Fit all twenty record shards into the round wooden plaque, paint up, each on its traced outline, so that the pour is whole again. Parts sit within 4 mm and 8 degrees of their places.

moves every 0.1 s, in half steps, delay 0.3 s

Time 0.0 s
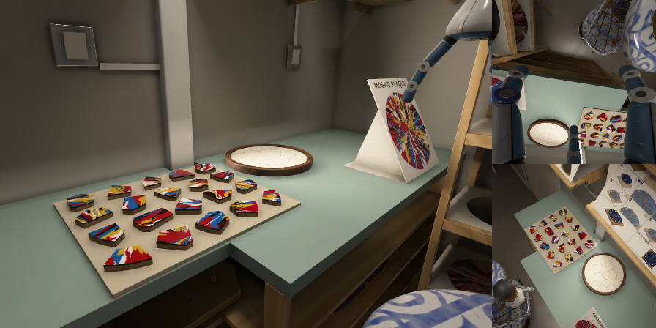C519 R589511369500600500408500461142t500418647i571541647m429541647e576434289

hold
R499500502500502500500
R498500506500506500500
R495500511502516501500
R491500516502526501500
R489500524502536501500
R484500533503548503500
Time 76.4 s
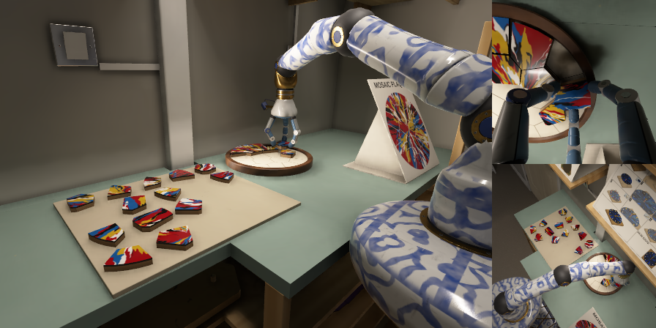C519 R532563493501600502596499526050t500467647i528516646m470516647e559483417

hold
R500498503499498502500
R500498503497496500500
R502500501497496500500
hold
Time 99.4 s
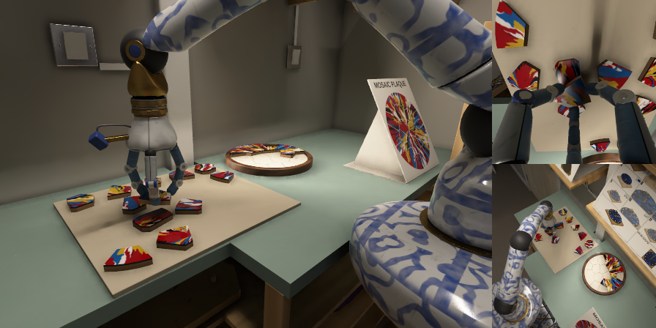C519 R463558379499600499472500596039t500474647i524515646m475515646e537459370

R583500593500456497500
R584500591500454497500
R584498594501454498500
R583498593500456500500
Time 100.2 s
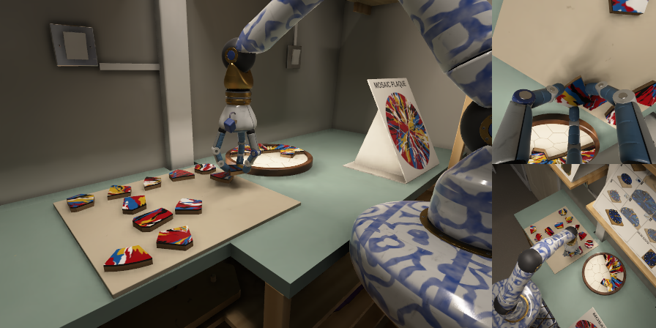C519 R500558420499600499417499556039t500474647i524515646m475515646e561451387

R583500593500454497500
R583500593500456500500
R582500590500456500500
R582500590501456498500
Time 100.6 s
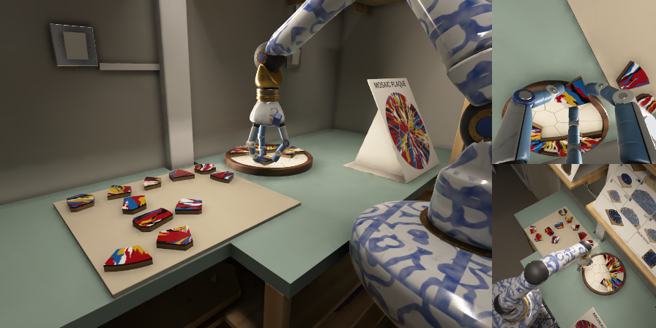C519 R519558441500600499403500524039t500474647i524515646m475514647e572452397

R578504586501458498500
R569506578500462500500i495495498m507496497
R554508561502470501500
R536510542502480501500
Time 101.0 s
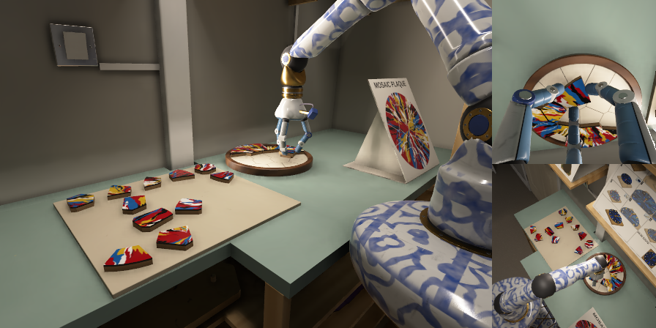C519 R537558462500600499400500491039t500474647i524515646m475514647e582457406

R517506520501490498500
hold
hold
hold
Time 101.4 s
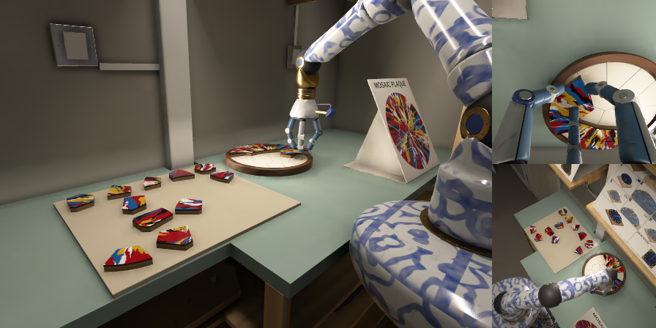C519 R545560472500600499403500474039t500474647i524514646m475514646e587461411

R500500500
hold
R500502500
R499506502501500498500
R499510502
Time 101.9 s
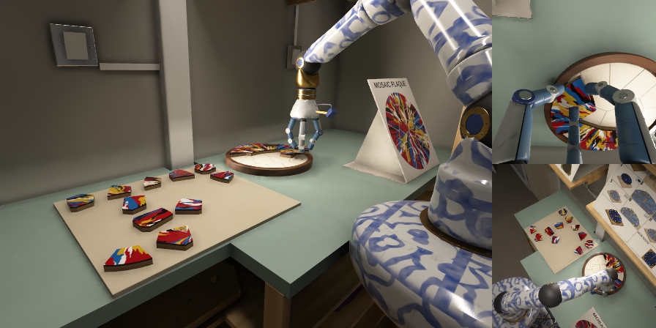C519 R545560472500600499403500474039t500474647i524514646m475514646e586461411

R500510500
R500506500i494497498m506494498
R496502502
hold
